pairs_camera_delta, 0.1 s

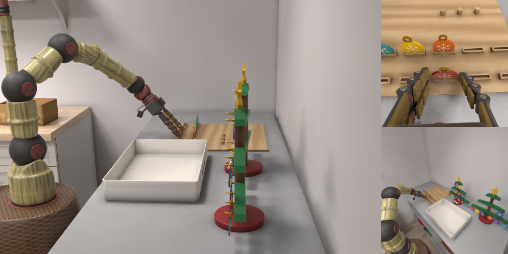R -63 16 1971, 66 74 13, -10 27 -96, 56. Base. Camera 1410, -3 -96 -26

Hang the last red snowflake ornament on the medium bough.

position x=-1 y=+0 z=+0 rotation rx=+0.2 ry=+0.1 rz=-0.3 grip=-12
